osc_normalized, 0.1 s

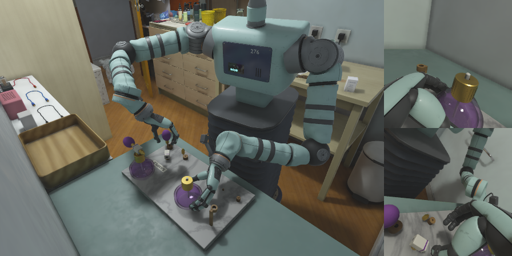R 446 -119 104, 0 1 -100, -47 89 1, 37, tips 12 15 104, 18 64 105, 3 64 105. L 552 62 47, 65 -54 -53, -64 -77 0, 76, tips 13 12 102, 18 -76 106, 4 -78 106. Base. Camera 897 349 591, -65 -51 -57, -59 81 -4

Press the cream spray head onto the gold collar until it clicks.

[-0.007, -0.015, -0.044, -0.003, -0.009, 0.082, 0.08, 0.000, 0.000, 0.000, 0.000, 0.000, 0.000, 0.000, 0.000, 0.000, 0.000, 0.000, 0.000, 0.000, 0.000, 0.000, -0.53, 0.000, 0.000, 0.000, 0.000, 0.000, 0.000, 0.000, 0.000, 0.000, 0.000, 0.000, 0.000]
